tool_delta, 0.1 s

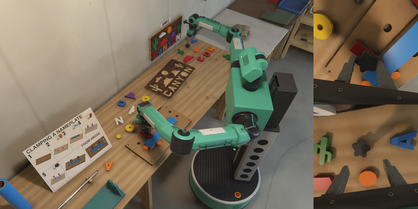R 301 1316 1919, -1 100 0, 60 1 80, 70. L -73 1307 944, -1 100 -1, 99 1 -16, 43. Base. Camera 1397, 0 75 66, 100 0 0

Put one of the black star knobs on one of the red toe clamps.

R500500500 L501499501500500549490 B500500500
